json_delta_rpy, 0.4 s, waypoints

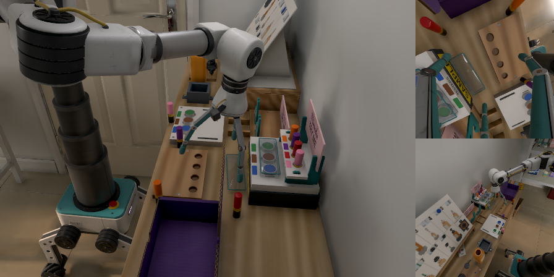R 537 -279 909, -14 -1 -99, -60 80 8, 175, tips 0 -97 200, 84 48 200, -84 48 200. Base. Camera 572 -964 1486, -8 79 -61, 99 10 1

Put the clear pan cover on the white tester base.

{"arm": {"position": {"x": 4.4, "y": -4.9, "z": -40.1}, "rotation": {"roll": -0.8, "pitch": -0.1, "yaw": -1.9}, "thumb": {"thumb_x": 0.0, "thumb_y": 0.5, "thumb_z": 0.1}, "index": {"index_x": -0.4, "index_y": 0.2, "index_z": 0.1}, "middle": {"middle_x": 0.7, "middle_y": -0.1, "middle_z": 0.2}}, "base": {"forward": 0.1, "left": 0.1, "turn_left": 0.0}}
